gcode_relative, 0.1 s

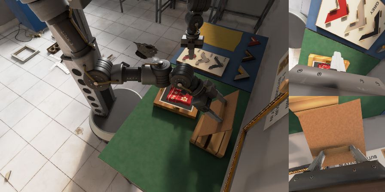R 656 -266 185, 81 -14 -58, 19 98 3, 79. L 521 102 112, 13 -7 -99, 99 -8 14, 0. Base. Camera 480 -649 741, -19 55 -81, 96 26 -5

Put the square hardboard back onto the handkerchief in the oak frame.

T1 G91 G1 X-4.9 Y7.7 Z-2.3 A1.1 B3.8 C1.5 S59.8
